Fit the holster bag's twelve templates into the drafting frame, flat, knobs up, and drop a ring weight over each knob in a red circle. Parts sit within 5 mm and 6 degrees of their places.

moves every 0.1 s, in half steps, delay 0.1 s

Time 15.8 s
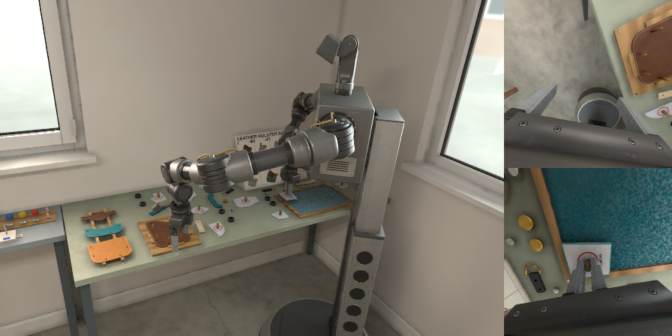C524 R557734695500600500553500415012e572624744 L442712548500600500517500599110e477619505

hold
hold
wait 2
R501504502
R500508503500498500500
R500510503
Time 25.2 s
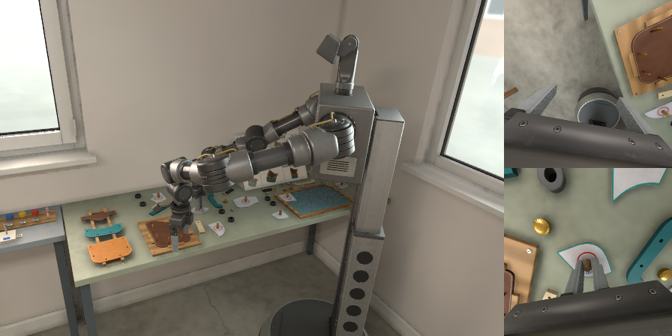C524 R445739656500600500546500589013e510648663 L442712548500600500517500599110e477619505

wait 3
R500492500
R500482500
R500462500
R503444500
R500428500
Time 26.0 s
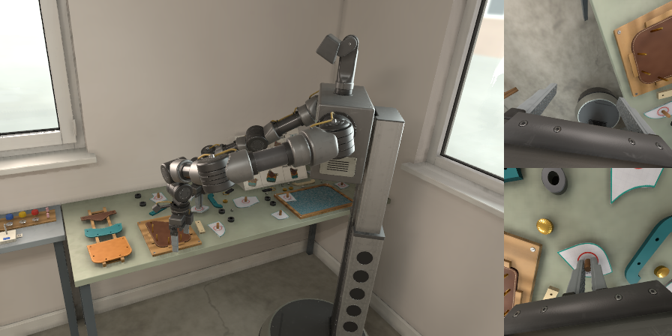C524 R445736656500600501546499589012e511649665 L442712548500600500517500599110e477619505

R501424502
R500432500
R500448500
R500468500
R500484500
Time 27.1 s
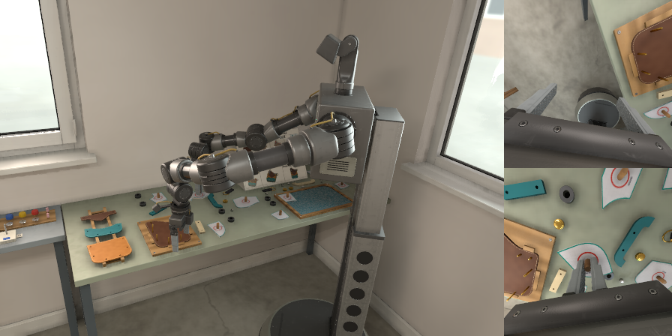C524 R445718656500600500546500589012e510647668 L442712548500600500517500599110e477619505

R500498500e478458511
Re478458505
Re481462503
Re482464500
Re483466496
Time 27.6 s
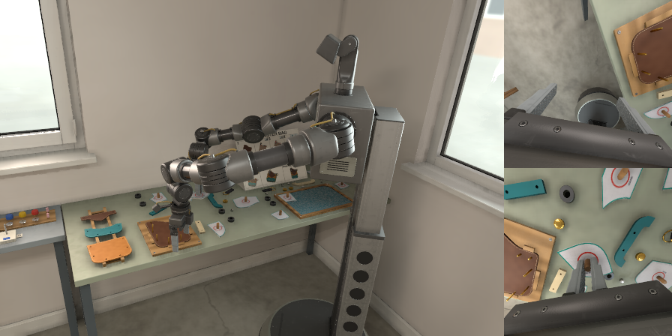C524 R445718656500600501546500589012e505639670 L442712548500600500517500599110e477619505

Re484468493
Re485470489
Re488474492
Re490478488
Re491480489
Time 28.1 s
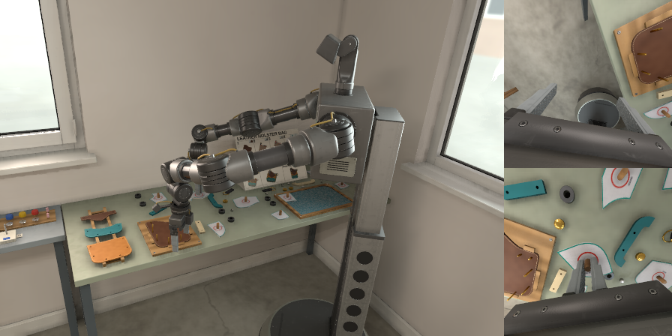C524 R445718656500600500546500589012e502632668 L442712548500600500517500599110e477619505

Re492480494
Re495482497
hold
Re497484500
hold
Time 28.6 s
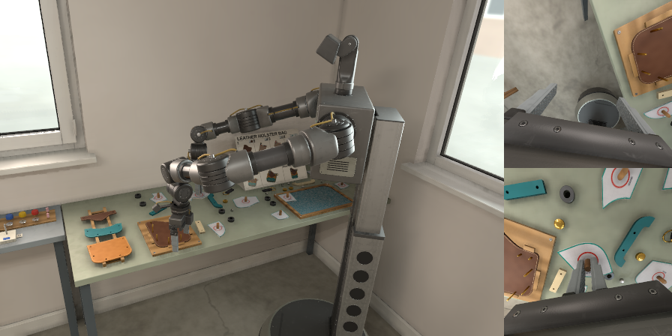C524 R445718656500600500546500589012e500627667 L442712548500600500517500599110e477619505

Re495478507
hold
hold
Re501492504
hold
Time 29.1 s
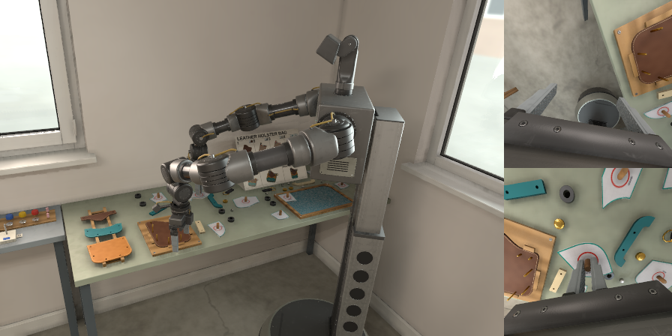C524 R445718656500600500546500589012e499624667 L442712548500600500517500599110e477619505

hold
hold
R505500503
R514500507500502500500
R537502516500506500500
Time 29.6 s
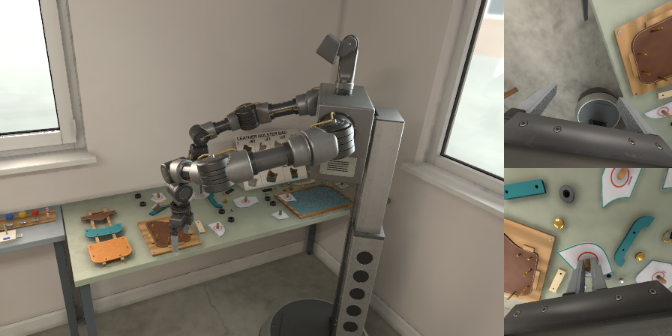C524 R445718657500600501546500589012e499623668 L442712548500600500517500599110e477619505

R562502526500508500500
R591500538497510500500
R608498547497514500500
R622498554499516498500e566498630
R632498556499516498500e570492619
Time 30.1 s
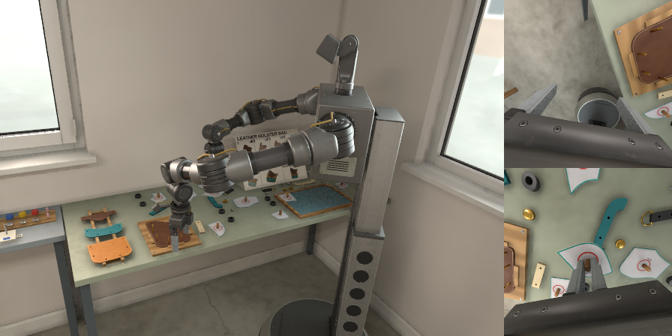C524 R464718665499600500554500584012e508625694 L442712548500600500517500599110e477619505

R637496556499516498500e579496611
R639498555499518498500e587500602
R637498556500518497500
R636498558500518497500
R636500558500516497500
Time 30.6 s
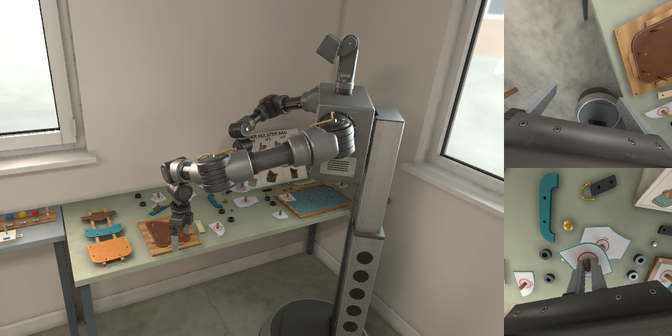C524 R497717678499600500565500576012e528624721 L442712548500600500517500599110e477619505

R636502558500516500500
R635502556500518500500
R635502556500518500500
R637504556499518498500
R633506555499516498500
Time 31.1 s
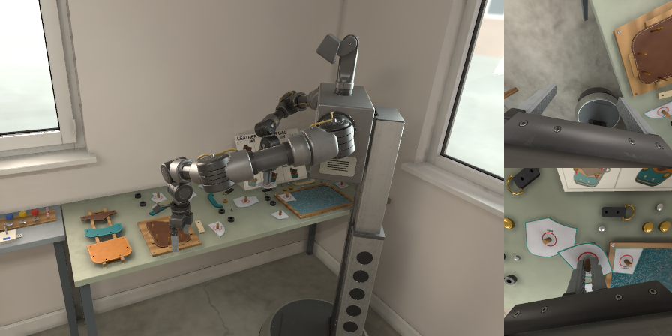C524 R531717692500600500576500565012e555622739 L442712548500600500517500599110e477619505

R633508555500516500500
R635510556500516500500
R635510556500518500500
R635510556500518500500
R635510556500518500500
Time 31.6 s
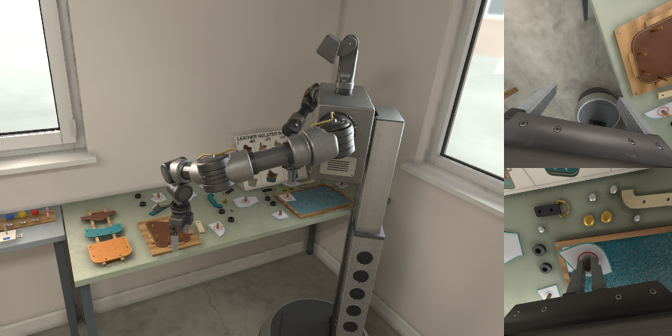C524 R564720706500600500585500553012e587613748 L442712548500600500517500599110e477619505

R635510556498516501500
R632508556498516501500
R633510557500516500500
R622516554500516500500
R607526545501514502500
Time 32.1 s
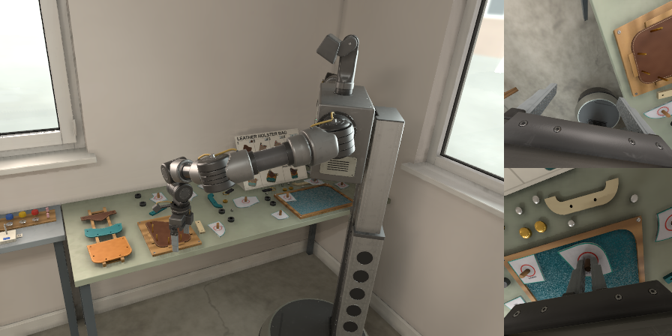C524 R597723720501600500591499541012e607597748 L442712548500600500517500599110e477619505

R580542535501512502500
R552554521
R526548512500504500500
R511530504
R503512500
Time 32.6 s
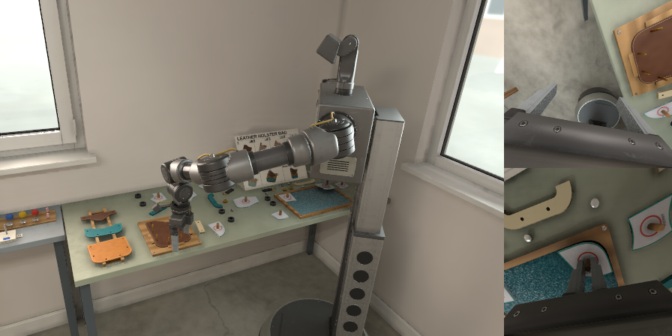C524 R612733727500600500594500534012e606603748 L442712548500600500517500599110e477619505

hold
R499500498
hold
hold
hold
hold
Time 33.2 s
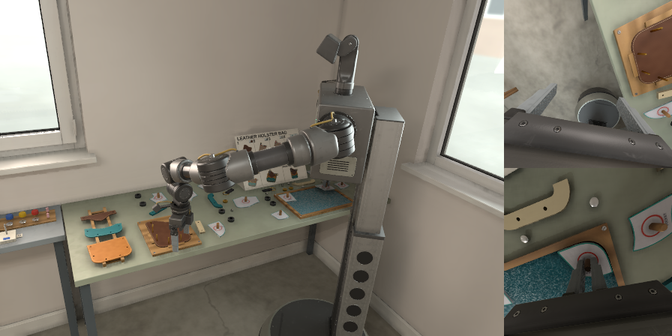C524 R612734726500600500594500534012e605605748 L442712548500600500517500599110e477619505

R502500499
R502504496
R502506496
R500508497
R500508500
R500508500
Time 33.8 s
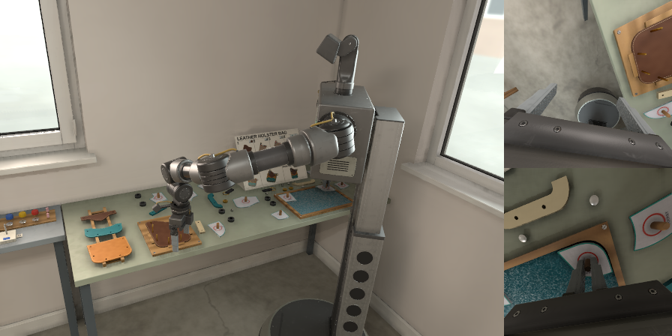C524 R612735726500600500594500534012e605606748 L442712548500600500517500599110e477619505

R500506503
R501506504
R501504504
R501502502
hold
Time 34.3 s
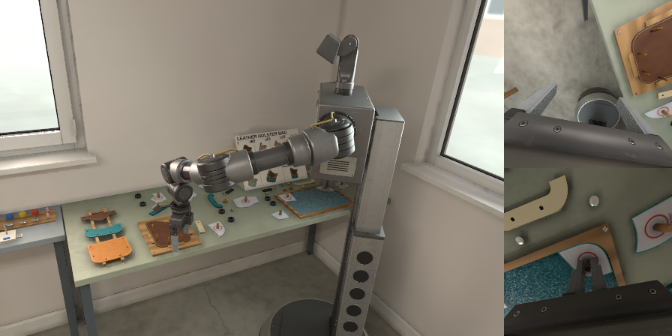C524 R612737726500600500594500534012e604607747 L442712548500600500517500599110e477619505

hold
R500500500500500500514
hold
hold
hold
hold
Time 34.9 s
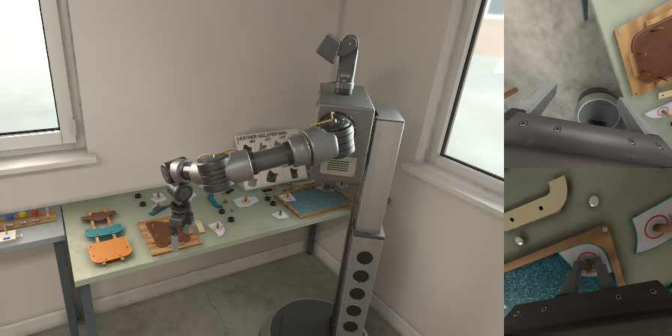C524 R612737726500600500594500534026e604608747 L442712548500600500517500599110e477619505

hold
R500490500
R500478503500502500510
R503454513503508500500
R506438529504514502500
R512436561507528502500
R518450589510544502500
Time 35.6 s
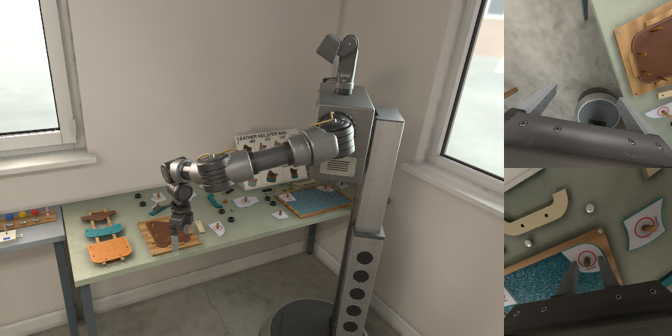C524 R613729729500600502595500530036e607599748 L442712548500600500517500599110e477619505

R525468618513558502500
R530482637516566500500
R532492646517570499500
R533498643517570496500
R535502643518570493500
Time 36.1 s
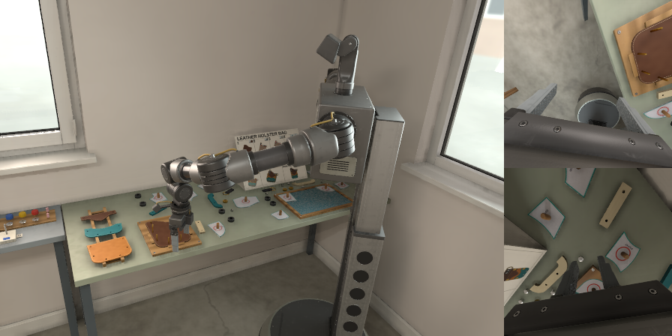C524 R619721758502599512598500482036e611589747 L442712548500600500517500599110e477619505

R537506642516570491500
R532510633516566491500
R528514616513558491500
R522524584509542492500
R516532555505528493500
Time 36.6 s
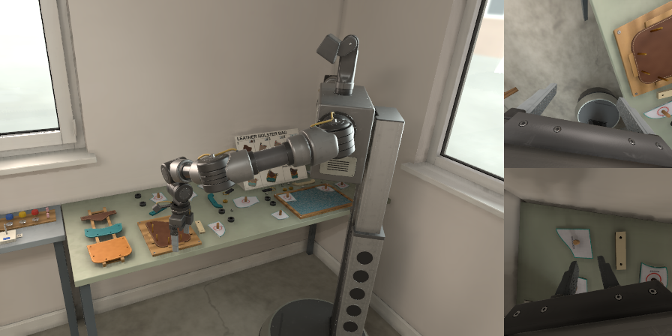C524 R627723791517597519574500432036e606600748 L442712548500600500517500599110e477619505

R508530525
R504520507502504499500
hold
R500504500
hold
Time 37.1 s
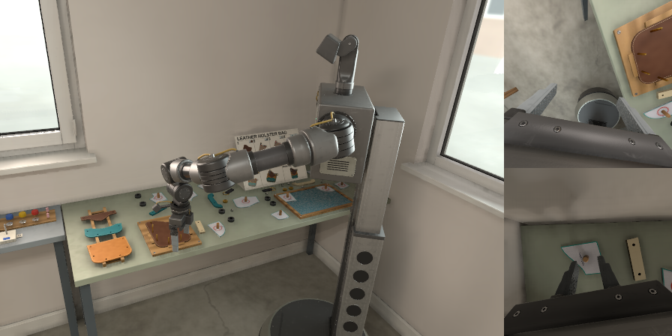C524 R629728798522596519564500423036e603611747 L442712548500600500517500599110e477619505

hold
hold
hold
R501510504
R503524510
R503538510
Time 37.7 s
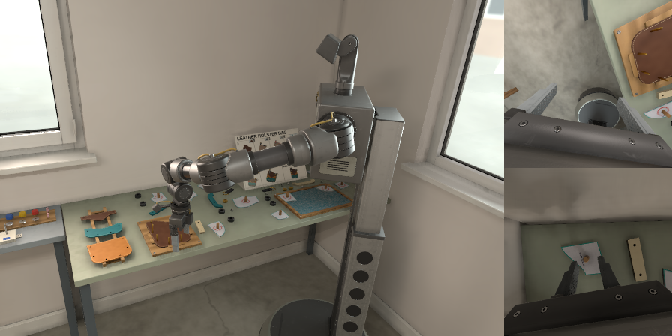C524 R629729798522596519564500423036e602612747 L442712548500600500517500599110e477619505

R502542509
R501536504
R501526502
hold
hold
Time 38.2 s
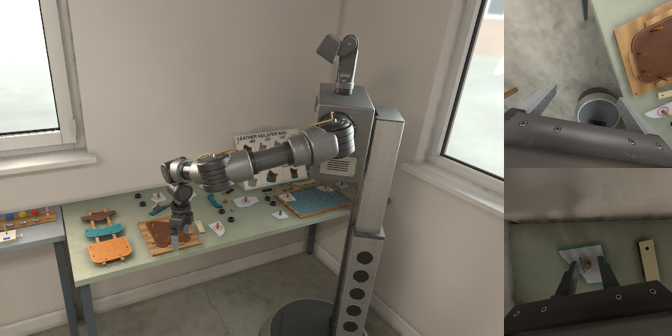C524 R630738800522596519564500423036e601624744 L442712548500600500517500599110e477619505

hold
R500500500500500500464
R500502500
hold
hold
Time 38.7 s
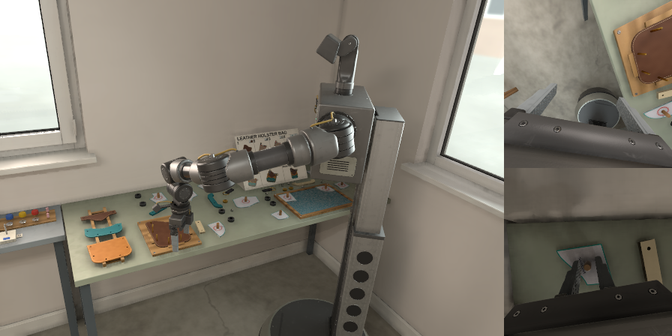C524 R629739800522596519564500423020e601625744 L442712548500600500517500599110e477619505

hold
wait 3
R500490500
R499476498
R499448493502494499500
R499428480500486500500
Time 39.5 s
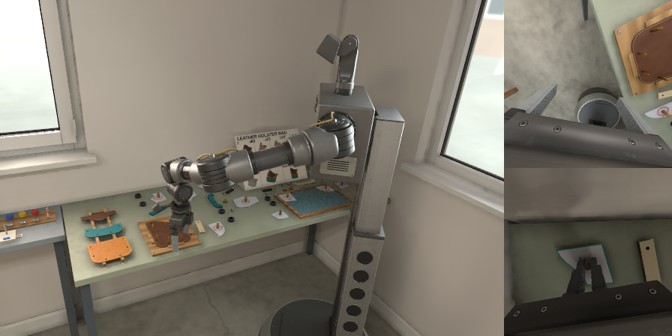C524 R629737800522596519564500423012e601623745 L442712548500600500517500599110e477619505

R495428454500468500500
R489444428498450501500
R481466403500430500500
R473480389500418500500e533436496
R466490380497410500500
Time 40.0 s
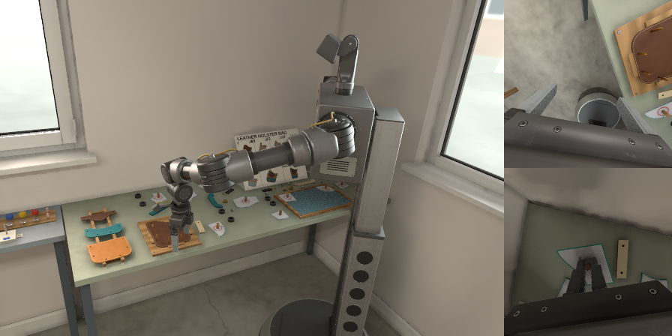C524 R627723788515595526585500448012e607598748 L442712548500600500517500599110e477619505

R458492380498408501500
R453492380498406501500
R447494379500404500500
R440496383500404500500
R435500384498404501500
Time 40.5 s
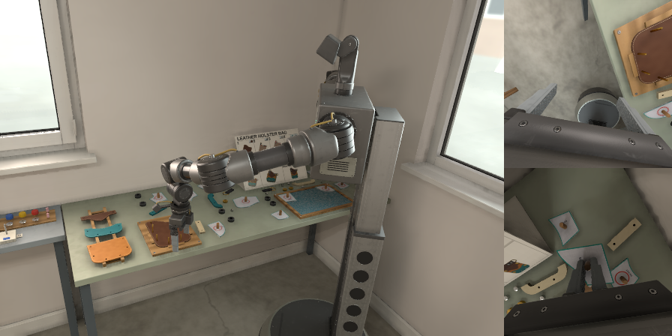C524 R617720758494595529597499524012e611592747 L442711548500600500517500599110e477619505

R429504389498404501500
R425508391498404501500
R418510391498404501500
R415510397498404501500
R408508402498406501500
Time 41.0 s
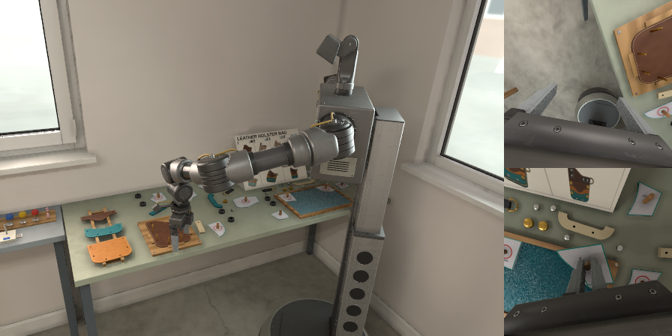C524 R599721731475596515549499587012e608598747 L442712548500600500517500599110e477619505

R408510408498408501500
R413516417498416501500
R421526428500426500500
R439540450500444500500
R459550467499462498500
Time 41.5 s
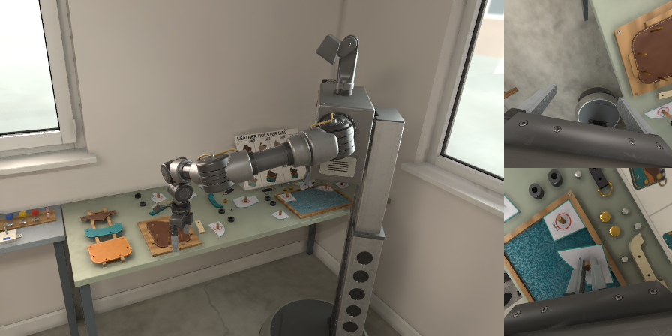C524 R578725709471595494478499598012e605605748 L442712548500600500517500599110e477619505

R481544484499482498500
R492528494500494500500
R499512498
hold
hold
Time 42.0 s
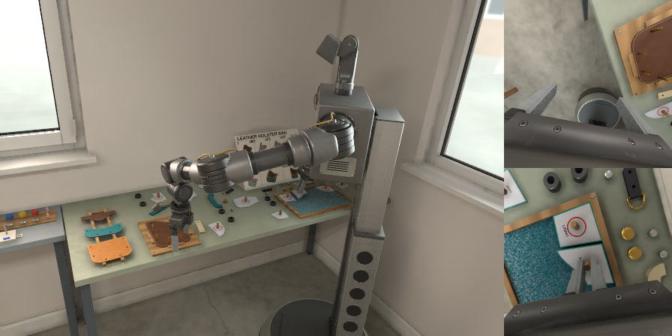C524 R572733705473596489461500592012e600614747 L442712548500600500517500599110e477619505

hold
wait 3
R497502500
R496506501500498500500
R496508501
R498510501
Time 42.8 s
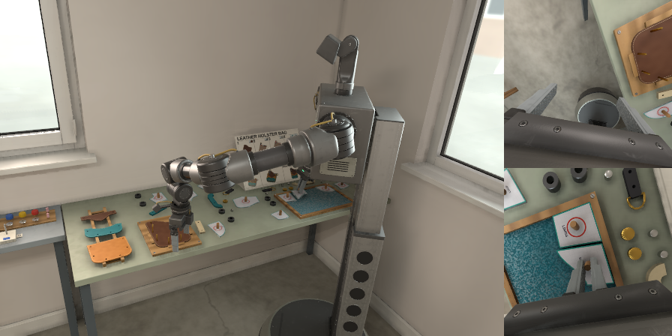C524 R572734705473596489461500592012e600614747 L442712548500600500517500599110e477619505

R500510500
R500508500
R497506500
R496504501
R496504501
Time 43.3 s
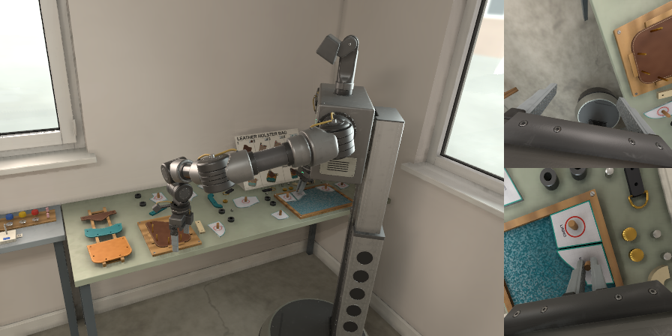C524 R571736705473596488461500592012e599616747 L442712548500600500517500599110e477619505

hold
hold
R500502500500500500514
R500500500
hold
hold
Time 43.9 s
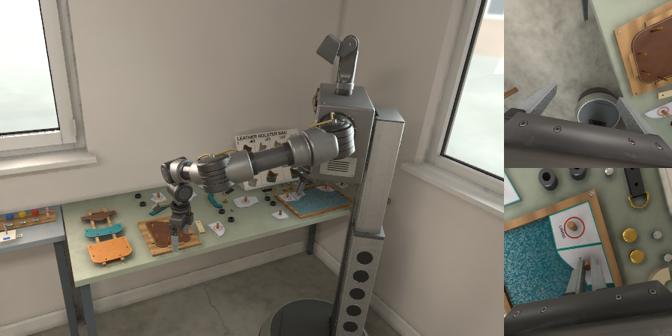C524 R571736705473596489461500592016e599616747 L442712548500600500517500599110e477619505

hold
hold
R500490500
R499478498500500500510
R492454488500494500500
R485436470502484499500
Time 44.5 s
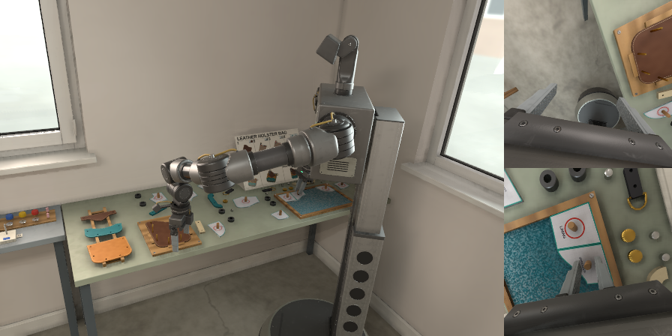C524 R571735705473596489461500592031e599615747 L442712548500600500517500599110e477619505

R473436444502468496500
R460452416503452495500
R448472392502440493500
R439486376505430493500e396582486
R436498373508426494500
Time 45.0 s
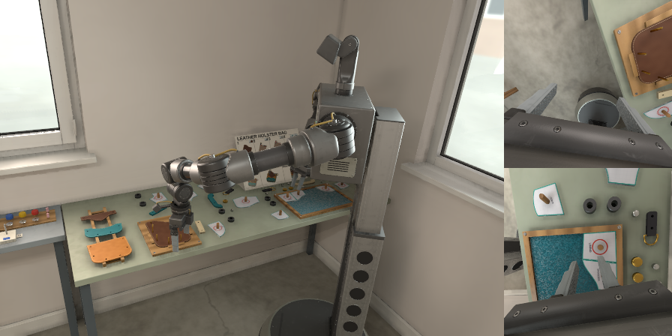C524 R563722689480597483435500576036e596613748 L442711548500600500517500599110e477619505

R433504373509424495500
R438510384509430495500
R444516398507438496500
R461526423507454496500
R476534450506470498500
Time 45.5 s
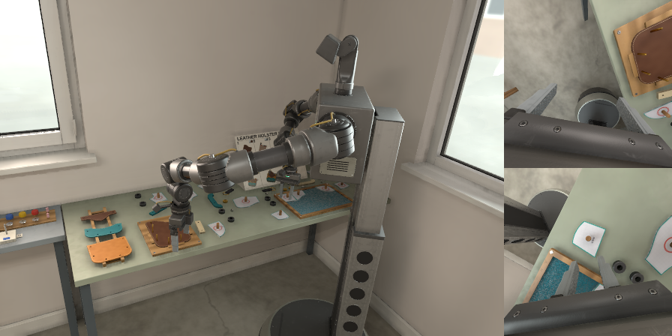C524 R548723660494598482403499526036e557636734 L442712548500600500517500599110e477619505

R489530475
R497520490500494500500
R499510498
hold
hold
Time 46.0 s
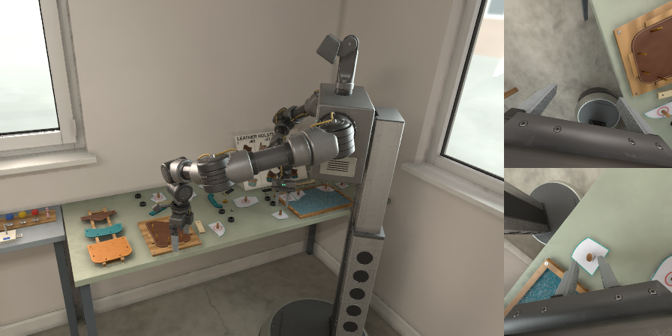C524 R545729654498599483401500512036e547642726 L442711548500600500517500599110e477619505

R502500499
hold
hold
hold
R499510498
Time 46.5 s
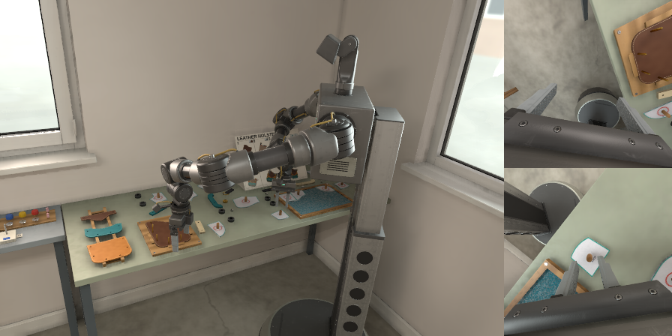C524 R545729654498599483401500512036e547642726 L442712548500600500517500599110e477619505

R496524498
R496536498
R497542500
R500536500
R500524500
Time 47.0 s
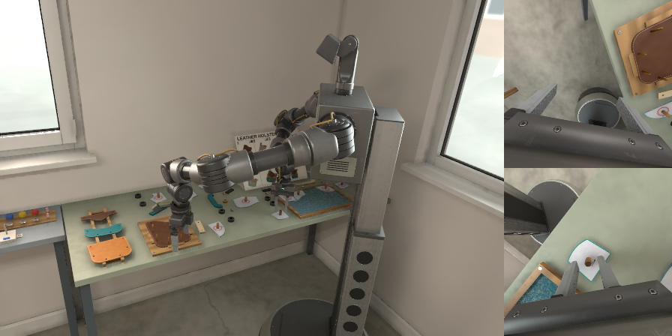C524 R544735653498599483401500512036e549645725 L442712548500600500517500599110e477619505

R500510500
R500504500
hold
R500500500500500500464
R500500500
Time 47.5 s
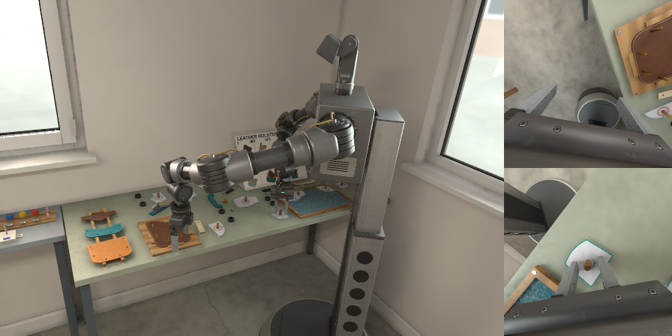C524 R544739653498599483401500512036e551647725 L442712548500600500517500599110e477619505

hold
hold
hold
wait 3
R500492500
R501480502
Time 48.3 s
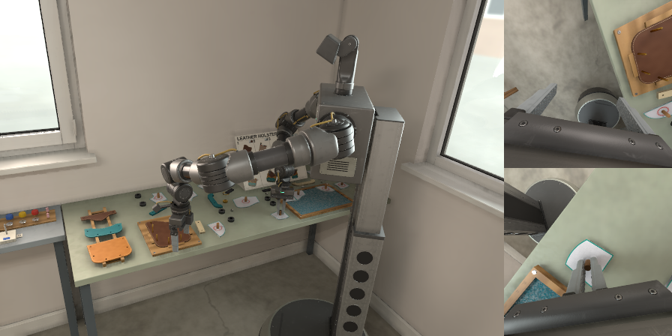C524 R544739653498599483401500512012e551647725 L442712548500600500517500599110e477619505

R501454507500504500500e483470511
R503432516500512500500
R509428535500526500500
R515442558502540499500
R523464580502556499500
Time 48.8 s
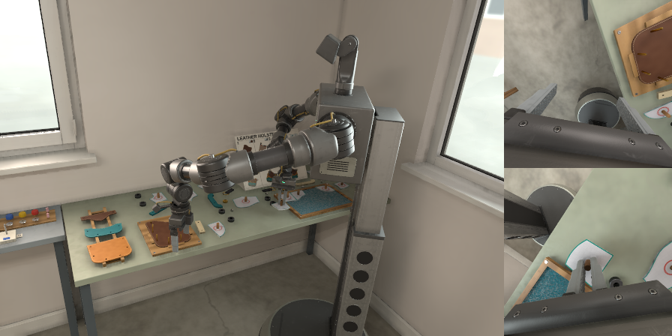C524 R545726658496599484403500524012e549640729 L442712548500600500517500599110e477619505

R530480593500568500500
R538490599500578500500
R543492600498582501500
R551492596498588501500
R558492593500592500500
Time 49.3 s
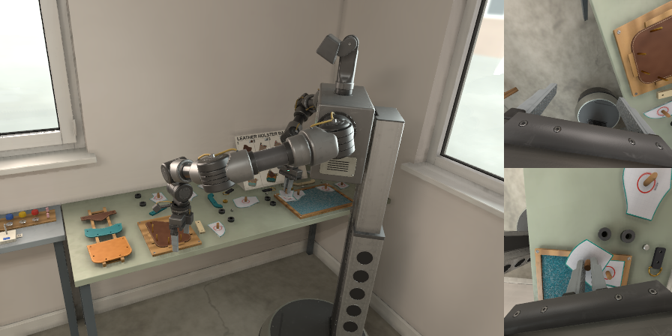C524 R553722681488599489434500576012e575626744 L442712548500600500517500599110e477619505

R566494586500600500500
R575494578501602502500
R585496569501606502500
R592498556501606502500
R599500542500608500500
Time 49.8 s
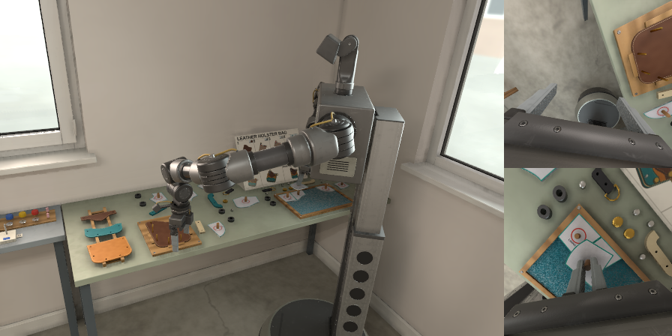C524 R572720700483599502516500599012e599610748 L442712548500600500517500599110e477619505

R603502528500606500500
R608504516500604500500
R609508504501598502500
R608508492503592500500e505556490
R608508482502590499500e510564484
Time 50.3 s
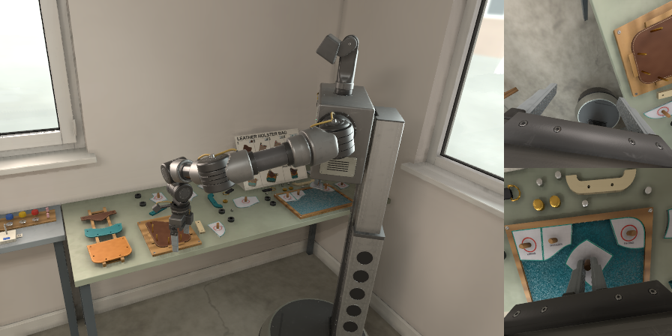C524 R598721705491599514586501550012e605609747 L442712548500600500517500599110e477619505

R601508474502584499500e520566480
R602508468500578500500
R594516465501568502500
R579526467500558500500
R558544472502542499500
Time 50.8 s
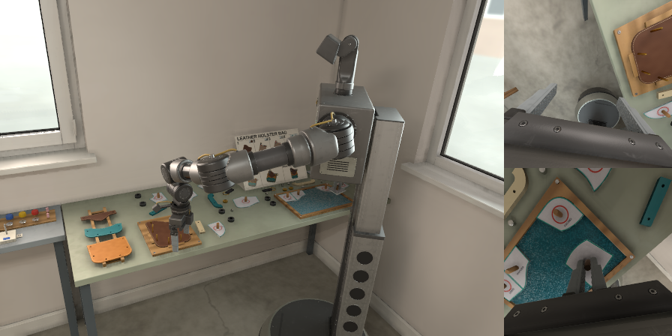C524 R623724698502599517599500486012e610625742 L442712548500600500517500599110e477619505

R537552482502526499500
R518542490500512500500
R507526496
hold
hold
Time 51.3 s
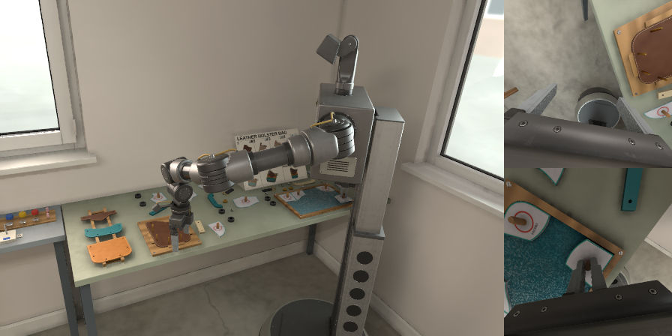C524 R630733695505599516595501469012e612635738 L442712548500600500517500599110e477619505

R500500500
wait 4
R502506499
R500510497500502500500
R500512497
R500510497
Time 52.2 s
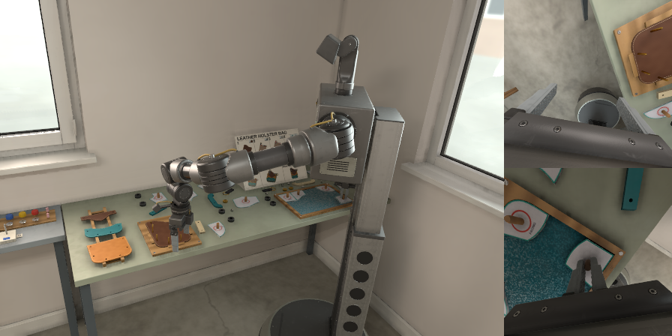C524 R630735694505599516595500469012e612636738 L442712548500600500517500599110e477619505

R502508496
R502506496
R503504497
hold
hold
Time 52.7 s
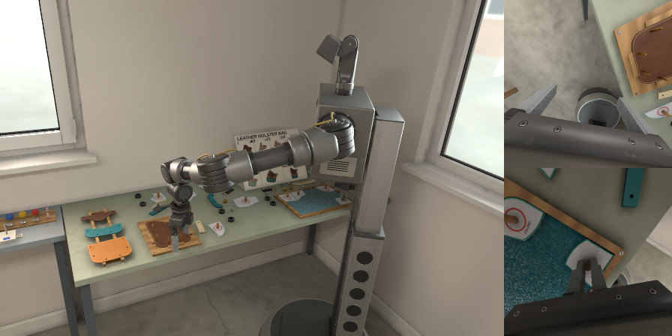C524 R630736694505599516595500469012e612637737 L442712548500600500517500599110e477619505

R500502500500500500514
hold
R500500500
hold
hold
